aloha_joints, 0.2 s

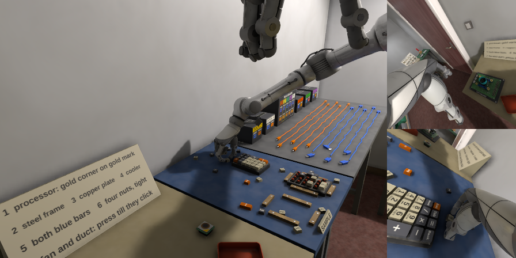R joints -11 66 -12 89 81 -32 -24, 443 -634 6, 0 0 -100, 97 25 0, 10, tips 17 32 123, 18 70 124, 7 46 80, -11 43 71. L joints 98 46 -63 85 -108 88 -121, 673 47 521, 0 0 -100, -100 0 0, 104, tips 9 10 133, 25 -112 135, 6 -113 135, -11 -113 131. Torso joints 861. Base. Camera 874 288 542, -28 -89 -36, -95 32 -4
[1.710, 0.803, -1.093, 1.486, -1.892, 1.535, -2.113, 1.00, 0.009, 0.010, 0.133, 0.025, -0.112, 0.135, 0.006, -0.113, 0.135, -0.011, -0.113, 0.131, -0.200, 1.155, -0.212, 1.552, 1.409, -0.565, -0.425, 0.10, 0.017, 0.032, 0.123, 0.018, 0.070, 0.124, 0.007, 0.046, 0.080, -0.011, 0.043, 0.071, 0.861, 0.000, 0.000, 0.000]

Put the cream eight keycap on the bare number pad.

[1.710, 0.802, -1.093, 1.485, -1.892, 1.535, -2.113, 1.00, 0.009, 0.010, 0.133, 0.025, -0.112, 0.135, 0.006, -0.113, 0.135, -0.011, -0.113, 0.131, -0.197, 1.150, -0.215, 1.550, 1.403, -0.563, -0.423, 0.10, 0.016, 0.033, 0.123, 0.017, 0.070, 0.124, 0.007, 0.047, 0.080, -0.011, 0.043, 0.070, 0.861, 0.000, 0.000, 0.000]
